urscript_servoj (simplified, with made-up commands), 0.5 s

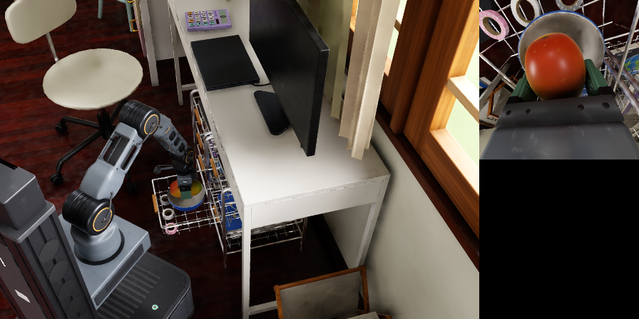R joints 2 52 104 -1 25 51, 498 -18 382, -1 0 -100, 79 61 -1, 76. Torso joints 133. Camera -553 -879 1911, 60 35 -71, 50 -86 0
servoj([0.0401, 0.9048, 1.8095, -0.0091, 0.4395, 0.8856])
rq_move(49)
set_torso([0.133])

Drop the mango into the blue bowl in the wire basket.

servoj([0.0407, 0.9420, 1.7880, -0.0095, 0.4221, 0.8873])
rq_move(55)
